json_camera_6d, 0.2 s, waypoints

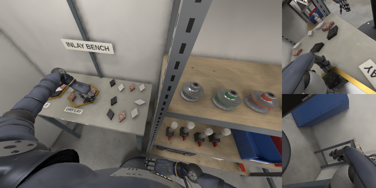R 87 416 605, -27 23 94, -96 2 -28, 96, tips 15 -12 123, 21 106 124, 4 106 125, -13 107 122, -28 104 102. L -377 32 723, 1 62 78, -98 -15 13, 49, tips 15 -14 125, 24 -78 126, 6 -78 125, -10 -42 58, -22 -40 53. Base. Camera 1440, 0 -62 -79
{"right": {"position": [0.087, 0.416, 0.605], "rotation": [0.088, 0.972, -0.216, -0.960, 0.025, -0.279], "gripper": 0.096, "thumb": [0.015, -0.012, 0.123], "index": [0.021, 0.106, 0.124], "middle": [0.004, 0.106, 0.125], "ring": [-0.013, 0.107, 0.122], "little": [-0.028, 0.104, 0.102]}, "left": {"position": [-0.377, 0.032, 0.723], "rotation": [-0.196, 0.770, -0.607, -0.981, -0.148, 0.128], "gripper": 0.049, "thumb": [0.015, -0.014, 0.125], "index": [0.024, -0.078, 0.126], "middle": [0.006, -0.078, 0.125], "ring": [-0.010, -0.042, 0.058], "little": [-0.022, -0.040, 0.053]}, "base": [0.000, 0.000, 0.000]}

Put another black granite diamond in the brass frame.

{"right": {"position": [0.087, 0.416, 0.605], "rotation": [0.088, 0.972, -0.216, -0.960, 0.025, -0.279], "gripper": 0.096, "thumb": [0.015, -0.012, 0.123], "index": [0.021, 0.106, 0.124], "middle": [0.004, 0.106, 0.125], "ring": [-0.013, 0.107, 0.122], "little": [-0.028, 0.104, 0.102]}, "left": {"position": [-0.377, 0.031, 0.723], "rotation": [-0.196, 0.770, -0.607, -0.981, -0.148, 0.128], "gripper": 0.050, "thumb": [0.015, -0.015, 0.125], "index": [0.024, -0.079, 0.126], "middle": [0.006, -0.079, 0.125], "ring": [-0.010, -0.042, 0.062], "little": [-0.021, -0.039, 0.058]}, "base": [0.000, 0.000, 0.000]}
